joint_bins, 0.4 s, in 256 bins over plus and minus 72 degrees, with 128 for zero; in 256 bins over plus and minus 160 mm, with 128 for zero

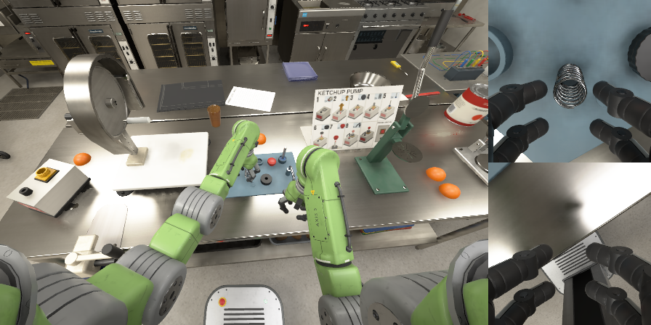R joints -5 -53 93 76 113 156 -122, 374 -173 158, 0 0 -100, -50 -87 0, 27, tips 18 -21 147, 18 22 147, -18 22 147, -18 -21 147. L joints -22 25 39 30 38 -115 117, 585 -11 55, 0 0 -100, -56 -83 0, 37, tips 19 27 147, 18 -27 147, -18 -26 147, -18 27 147. Torso joints 821. Base. Head 0 53. Camera 108 -2 769, 60 0 -80, -1 -100 0

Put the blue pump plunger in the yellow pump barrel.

128 128 128 128 128 128 128 53 128 128 128 128 128 128 128 128 128 128 128 128 128 128 128 128 128 128 128 40 128 122 128 128 133 128 128 133 128 128 123 128 128 128 128 128 128 128
